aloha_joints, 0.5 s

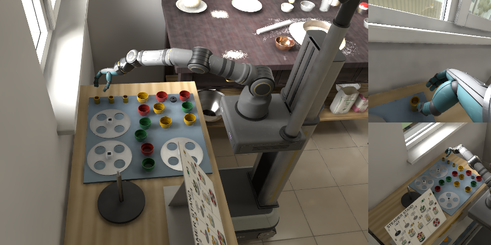R joints 8 69 -33 54 88 31 -19, 715 -204 86, 43 44 -79, 71 -70 0, 39, tips 12 14 104, 17 65 106, 3 65 105. Torso joints 560. Base. Camera 581 995 1095, -15 -68 -72, -99 14 8
[0.144, 1.197, -0.584, 0.944, 1.529, 0.538, -0.325, 0.48, 0.012, 0.014, 0.104, 0.017, 0.065, 0.106, 0.003, 0.065, 0.105, 0.560, 0.000, 0.000, 0.000]

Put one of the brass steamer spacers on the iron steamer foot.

[0.148, 1.273, -0.569, 0.869, 1.532, 0.504, -0.302, 0.48, 0.012, 0.013, 0.105, 0.018, 0.066, 0.105, 0.003, 0.066, 0.105, 0.560, 0.000, 0.000, 0.000]
